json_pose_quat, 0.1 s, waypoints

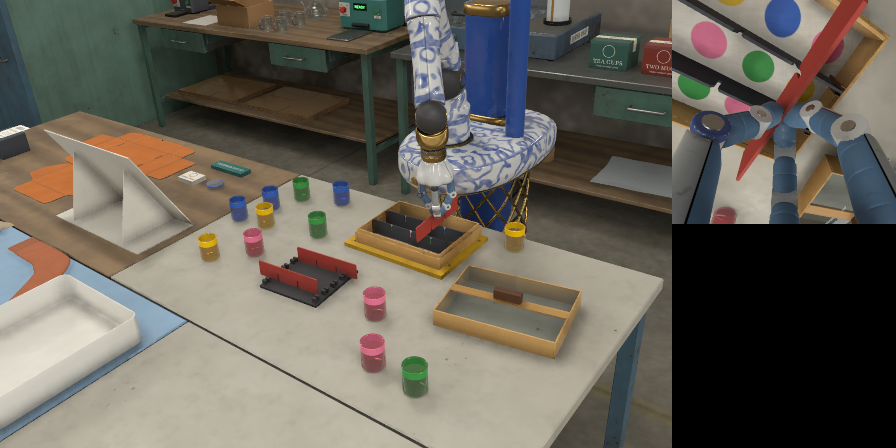R 340 172 106, -9 0 -100, -4 100 0, 0, tips 0 -9 145, 5 4 145, -5 4 145. Base. Camera 1557 1038 887, -62 -62 -47, -68 73 -8
{"arm": {"position": [0.340, 0.172, 0.106], "rotation": [0.043, 0.019, -0.999, -0.001], "gripper": 0.000, "thumb": [0.000, -0.009, 0.145], "index": [0.005, 0.004, 0.145], "middle": [-0.005, 0.004, 0.145]}, "base": [0.000, 0.000, 0.000]}

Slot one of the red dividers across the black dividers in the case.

{"arm": {"position": [0.340, 0.174, 0.100], "rotation": [0.044, 0.018, -0.999, -0.001], "gripper": 0.032, "thumb": [0.000, 0.017, 0.128], "index": [-0.024, -0.014, 0.117], "middle": [0.025, -0.014, 0.116]}}
